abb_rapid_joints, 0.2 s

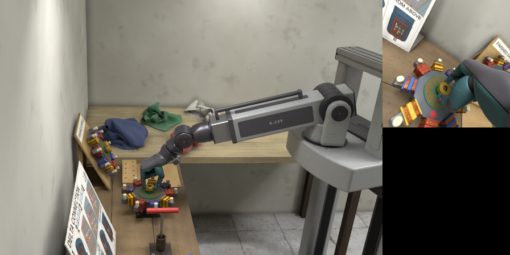R joints 21 73 43 -4 -37 7, 621 -215 98, -1 1 -100, 90 -44 -1, 8, tips 15 28 122, 15 69 123, 7 33 70, -8 29 65, -17 31 57. Torso joints 715. Base. Camera 1131 1182 986, -39 -83 -40, -91 40 7
MoveAbsJ [21.3,73.3,42.5,-4.2,-37.0,7.0], vmax, fine, tool0;
g_MoveTo 7.6;
Set_thumb [15.3,28.1,121.7];
Set_index [15.2,68.7,122.9];
Set_middle [6.9,32.7,70.3];
Set_ring [-7.8,28.8,64.8];
Set_little [-16.9,31.1,56.8];
Set_torso [715.0];
Set_base [0.0,0.0,0.0];

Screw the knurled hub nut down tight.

MoveAbsJ [16.1,73.5,50.5,-27.8,-45.0,48.1], vmax, fine, tool0;
g_MoveTo 0.0;
Set_thumb [16.2,43.7,116.7];
Set_index [17.3,51.4,119.0];
Set_middle [6.9,32.3,70.9];
Set_ring [-8.1,28.6,63.7];
Set_little [-16.3,31.2,57.6];
